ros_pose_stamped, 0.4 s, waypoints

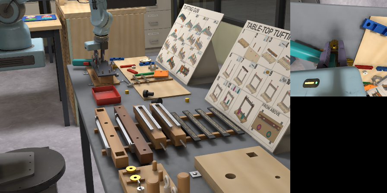R 441 -54 784, -5 20 -98, 97 26 0, 21. Base. Camera 188 -1858 1218, 23 91 -33, 96 -26 -4
pose: {position: {x: 0.4410, y: -0.0541, z: 0.7845}, orientation: {x: -0.605, y: -0.789, z: -0.065, w: 0.081}}
gripper: {position: 0.0205}
base: {forward: 0.0000, left: 0.0000, turn_left: 0.000}

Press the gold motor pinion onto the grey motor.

pose: {position: {x: 0.4203, y: -0.0923, z: 0.8567}, orientation: {x: -0.516, y: -0.850, z: -0.056, w: 0.086}}
gripper: {position: 0.0108}
